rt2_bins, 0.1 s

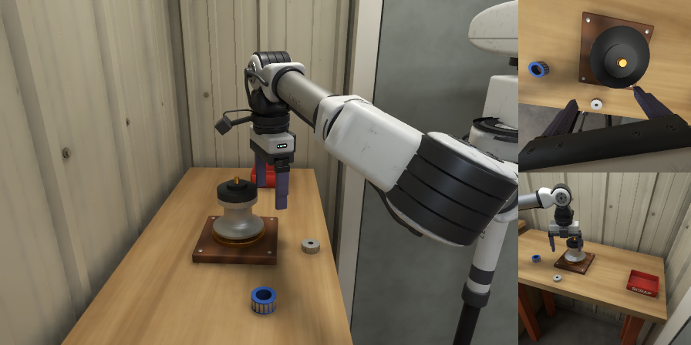R 639 -79 972, 0 0 -100, 29 -96 0, 100. Camera 679 551 1249, -3 -93 -35, -100 3 -1

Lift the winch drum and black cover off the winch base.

0 142 125 133 128 127 97 24
